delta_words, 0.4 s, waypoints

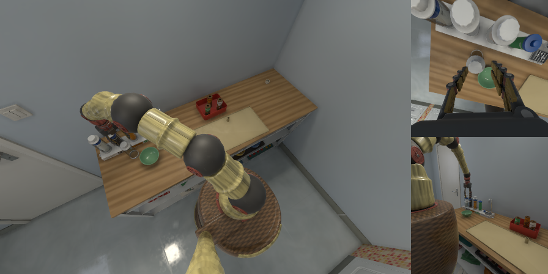R -510 831 428, 1 100 1, 66 -1 75, 62. Base. Camera 1054, 1 88 47, 100 -1 0

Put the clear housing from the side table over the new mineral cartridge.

R left 6 down 1 near 12 tipaway 0 B500500500
